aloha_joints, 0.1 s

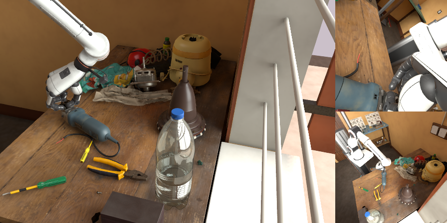R joints -5 42 96 -27 99 126, 483 55 826, -11 27 -96, -93 -36 1, 0, tips 24 54 155, 26 80 157, 9 62 104, -14 57 93, -30 56 83. Torso joints 534. Base. Camera 711 -999 1511, 14 81 -56, 99 -15 3
[-0.093, 0.737, 1.671, -0.474, 1.735, 2.207, 0.00, 0.024, 0.054, 0.155, 0.026, 0.080, 0.157, 0.009, 0.062, 0.104, -0.014, 0.057, 0.093, -0.030, 0.056, 0.083, 0.534, 0.000, 0.000, 0.000]

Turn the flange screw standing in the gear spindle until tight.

[-0.094, 0.739, 1.671, -0.473, 1.732, 2.209, 0.00, 0.024, 0.054, 0.155, 0.026, 0.080, 0.157, 0.009, 0.062, 0.105, -0.014, 0.057, 0.093, -0.030, 0.055, 0.085, 0.534, 0.000, 0.000, 0.000]
